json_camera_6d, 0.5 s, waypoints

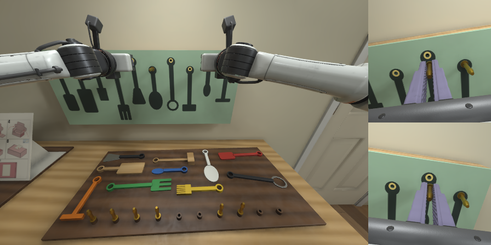R 116 -244 503, -1 -43 90, 100 0 1, 11. L -227 -242 499, -2 -43 90, 100 -1 1, 11. Base. Head -1 27. Camera 491, 0 -89 -45
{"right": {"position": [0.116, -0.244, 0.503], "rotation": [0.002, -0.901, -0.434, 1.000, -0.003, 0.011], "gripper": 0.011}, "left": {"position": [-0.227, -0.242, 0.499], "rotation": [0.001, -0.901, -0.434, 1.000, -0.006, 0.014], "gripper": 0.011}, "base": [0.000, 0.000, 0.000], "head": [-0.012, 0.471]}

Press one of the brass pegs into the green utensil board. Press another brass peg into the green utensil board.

{"right": {"position": [0.113, -0.260, 0.516], "rotation": [0.002, -0.891, -0.454, 1.000, -0.003, 0.011], "gripper": 0.000}, "left": {"position": [-0.231, -0.258, 0.511], "rotation": [0.002, -0.893, -0.451, 1.000, -0.005, 0.015], "gripper": 0.000}, "base": [0.000, 0.000, 0.000], "head": [-0.012, 0.471]}
